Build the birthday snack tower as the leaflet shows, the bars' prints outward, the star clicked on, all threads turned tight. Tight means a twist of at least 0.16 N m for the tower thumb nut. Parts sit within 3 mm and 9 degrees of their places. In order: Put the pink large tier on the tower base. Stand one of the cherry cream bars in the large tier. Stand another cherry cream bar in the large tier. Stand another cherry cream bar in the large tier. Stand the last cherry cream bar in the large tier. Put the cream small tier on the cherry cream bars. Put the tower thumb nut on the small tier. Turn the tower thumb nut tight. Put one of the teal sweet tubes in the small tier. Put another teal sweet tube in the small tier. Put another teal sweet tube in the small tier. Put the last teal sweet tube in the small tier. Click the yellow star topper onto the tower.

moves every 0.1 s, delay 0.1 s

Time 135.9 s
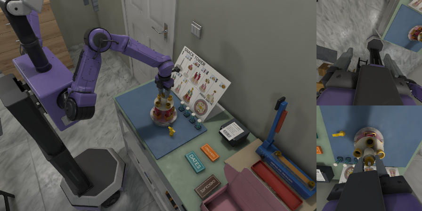C549 R505716452500600500421500561035e438615432 L405632540500600500567500426094e330612526

R500500500500432500500
R500500500500429500500
R500500500500428500500
R500500500500433500500
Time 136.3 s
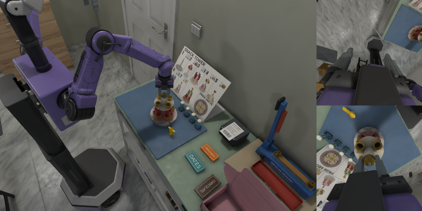C549 R505716452500600500400500494035e442612426 L405632540500600500567500426094e330612526

R500500500500444500500
R500499500500459500500
hold
R500500500501489500500
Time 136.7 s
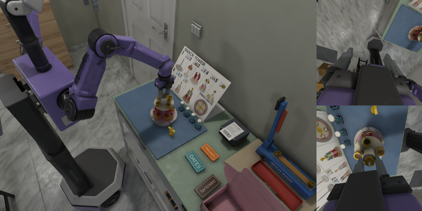C549 R505716452500600500420500439035e446610420 L405632540500600500567500426094e330612526

R500500500
hold
R500500500500500500500
R500500500500500500485
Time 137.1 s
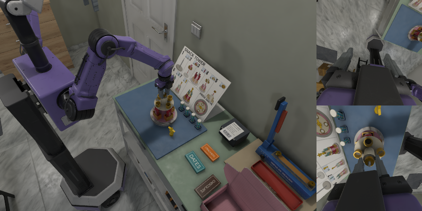C549 R505716452500600500424500435035e447610419 L405632540500600500567500426094e330612526

hold
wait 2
R500500500500503500494
R500500500500509500500
R500500500500515500500
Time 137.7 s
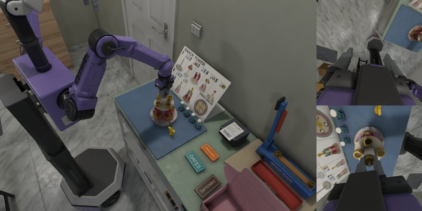C549 R505716452500600500424500435025e447610419 L405632540500600500567500426094e330612526

R500500500500519500500
R500500500500520500500
R500500500500520500500
R500500500500520500500
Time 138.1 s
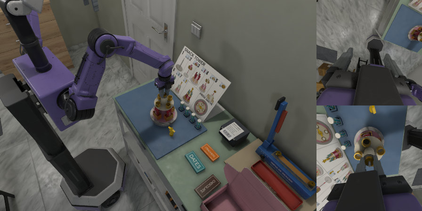C549 R505716452500600500415500447025e446610421 L405632540500600500567500426094e330612526

R500500500500520500500
R500500500500520500500
R500500500500520500500
R500500500500520500500
